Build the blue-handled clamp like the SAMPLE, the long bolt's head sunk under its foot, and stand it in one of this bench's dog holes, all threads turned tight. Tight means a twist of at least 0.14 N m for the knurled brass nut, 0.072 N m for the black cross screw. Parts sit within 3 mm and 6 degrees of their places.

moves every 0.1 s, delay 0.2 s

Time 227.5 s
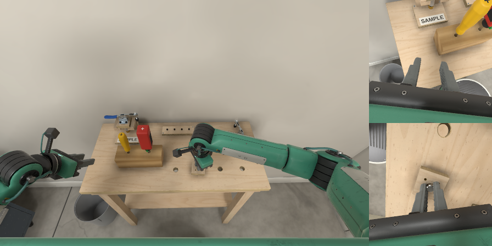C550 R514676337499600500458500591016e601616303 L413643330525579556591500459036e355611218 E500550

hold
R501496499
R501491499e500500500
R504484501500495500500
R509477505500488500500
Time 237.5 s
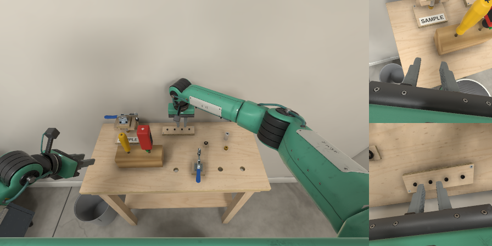C550 R496669386500600500400500499022e565597325 L413643330525579556591500459036e355611218 E500550

R501500499
hold
hold
R501502499
R502506499
R502510498
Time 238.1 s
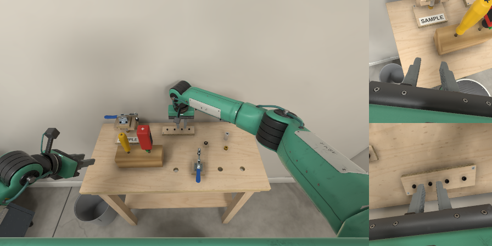C550 R496671386500600500400500499022e564597325 L413643330525579556591500459036e355611218 E500550

R501511498
R501509499
R501507499
R501505499
hold
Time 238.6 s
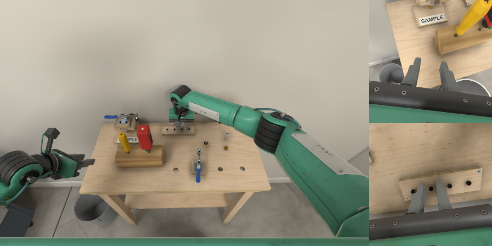C550 R497676386500600500400500499022e563600324 L413643330525579556591500459036e355611218 E500550

R501500498
R501499498500500500478
R501499499
hold
hold
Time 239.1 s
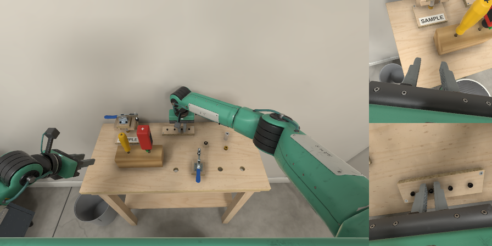C550 R497677386500600500400500499008e562600324 L413643330525579556591500459036e355611218 E500550

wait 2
R501495499
R501491499500501500500e500501499
R502484497500506500500
R503479493501513500500
R505477484501524501500
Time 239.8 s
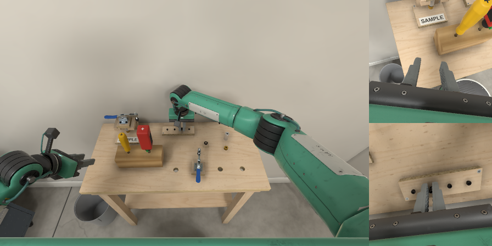C550 R497674386501600500400501503008e564600324 L413643330525579556591500459036e355611218 E500550

R508479473501533501500
R511481464501536500500
R512483458501536500500
R512486455499536500500e527515486
R513488453498536500500e523518484
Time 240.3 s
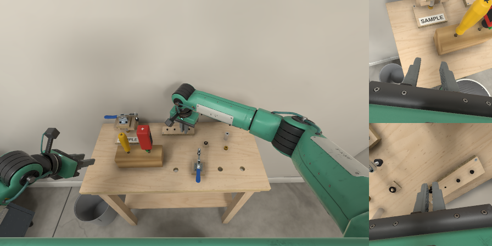C550 R501663371501600503418499557008e580602321 L413643330525579556591500459036e355611218 E500550

R513489454498537500500e522518482
R514491455498537501500e520519481
R513497459499538501500
R512503466500537500500
R508512478500530500500
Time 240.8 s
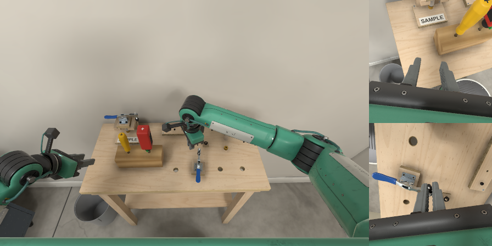C550 R508658345500600500482500598008e592612310 L413643330525579556591500459036e355611218 E500550

R504519488500522500500
R502518495500512500500
R501512499
R501506499
hold
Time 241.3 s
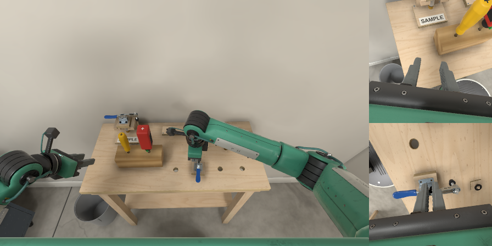C550 R509666341500600500509500600008e594619304 L413643330525579556591500459036e355611218 E500550

hold
hold
R501504500
R502509499
R502512499
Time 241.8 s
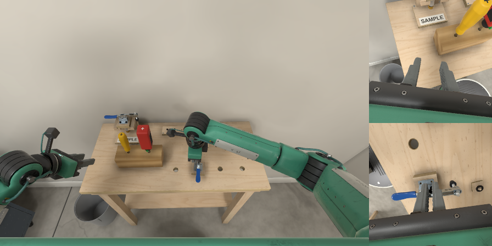C550 R509667341500600500509500600008e594619304 L413643330525579556591500459036e355611218 E500550

R502513499500500501500
R501510499
R501506499
R501503499
R501502499
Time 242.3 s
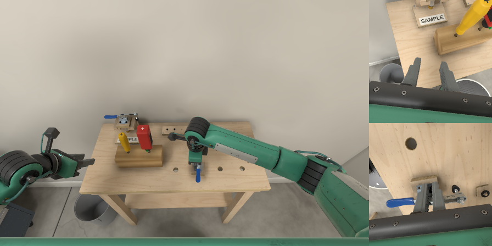C550 R510673341500600500509500600008e594621302 L413643330525579556591500459036e355611218 E500550

R501501499
R501502499
R501503499
R501504499
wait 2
R501501499
R501498499e499502498
R501497499
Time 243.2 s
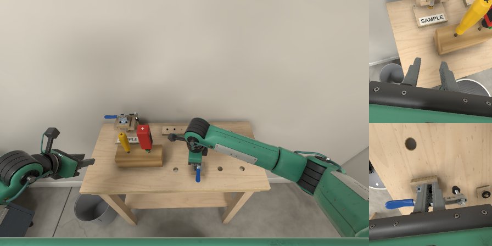C550 R510673341500600500509500600008e594621302 L413643331525579556591500459036e355611219 E500550

hold
hold
hold
R500501500
hold
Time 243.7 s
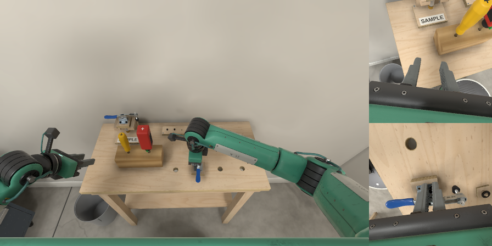C550 R510673341500600500509500600008e594622301 L413643330525579556591500459036e355611218 E500550

R501501499
R501502498
hold
R501503498
hold
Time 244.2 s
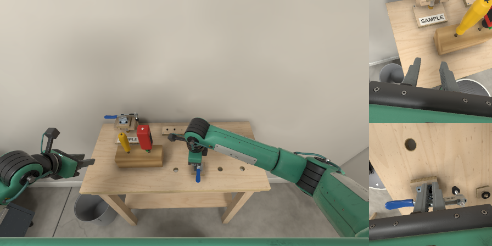C550 R509674341500600500509500600008e594622301 L413643330525579556591500459036e355611218 E500550

hold
R502504498
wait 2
R501501499
R501498499
R501497499
R502498498
hold
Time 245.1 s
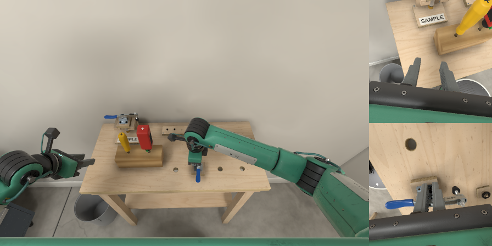C550 R510673341500600500509500600008e594622301 L413643330525579556591500459036e355611218 E500550

hold
R501500499
R501501499
R501502499
hold
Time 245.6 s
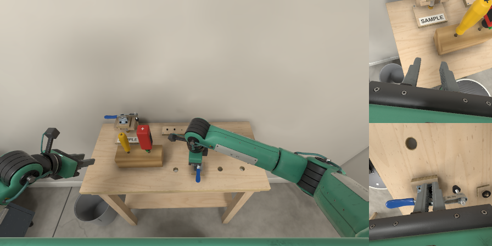C550 R510673340500600500509500600008e594622301 L413643330525579556591500459036e355611218 E500550

R501502499
hold
R501503499
R501504499
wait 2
R501501499
R501498499
R501498500
R501498501
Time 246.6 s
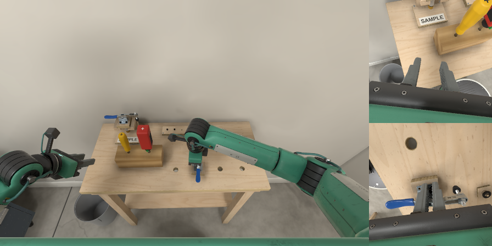C550 R510673340500600500509500600008e594622301 L413643331525579556591500459036e355611218 E500550

hold
hold
R501500499
R501501499
R501502499
hold
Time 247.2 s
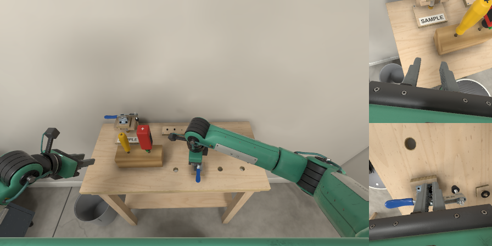C550 R510673341500600500509500600008e594622301 L413643330525579556591500459036e355611218 E500550

R501501498
hold
R501501499
hold
R501500499
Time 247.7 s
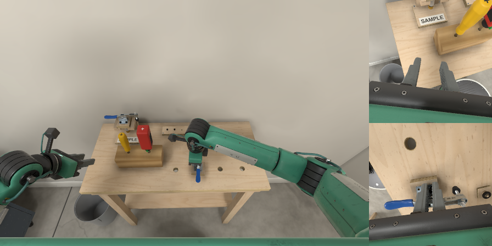C550 R510674341500600500509500600008e594622301 L413643330525579556591500459036e355611218 E500550

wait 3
R501500499
R501501499500500500510
R501501499500500500508
hold
hold
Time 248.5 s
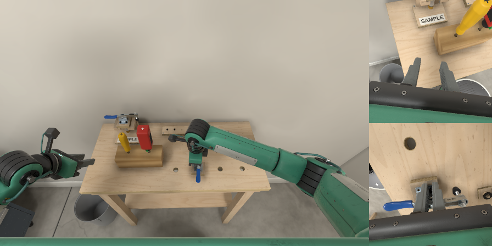C550 R510675341500600500509500600017e594622301 L413643330525579556591500459036e355611218 E500550

R500498499
R500495499
R500491500
R499483500500499500500
R497476500500498500500
R496475503500491500500
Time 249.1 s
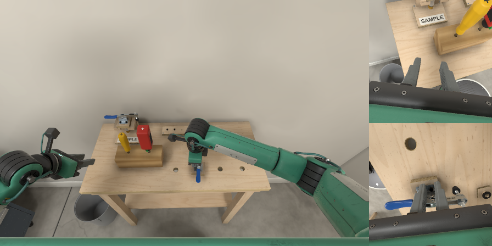C550 R510672341500600500509500600016e594621302 L413643330525579556591500459036e355611218 E500550

R495477508500482500506
R496482518500473500500e493483518
R497487528499467500500e491481519
R497492535499466500500
R498496538500466500500
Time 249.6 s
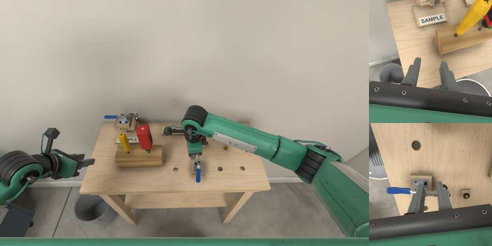C550 R507661347500600500476500597022e591612311 L413643330525579556591500459036e355611218 E500550

R499500539501465500500
R499501540501465501500
R499502540501466501500
R500504539501466500500
R500506536501466500500
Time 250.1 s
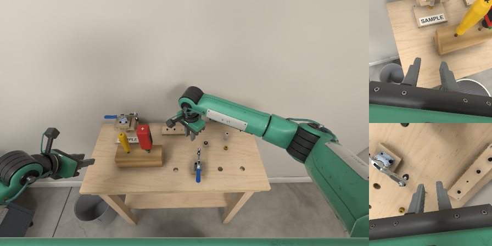C550 R506660369500600499422501562022e584601320 L413643330525579556591500459036e355611218 E500550

R500509531500466500500
R500513522500470500500
R500516512501476500500
R501515504501486500500
R502510500e493507498
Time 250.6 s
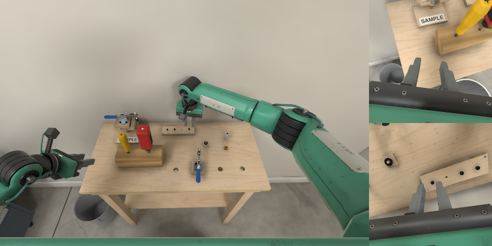C550 R505667386500600499400500503022e574596324 L413643330525579556591500459036e355611218 E500550

R501505499
hold
hold
hold
R501502499
R501505499
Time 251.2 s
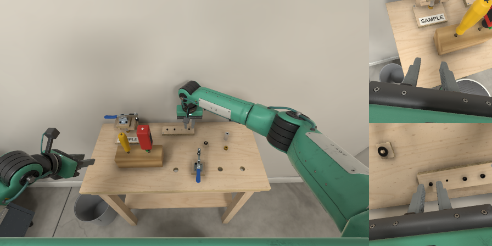C550 R505670386501600500400501499022e572598324 L413643330525579556591500459036e355611218 E500550

R501509498
R502511498
R501510498
R501507499
R501504499
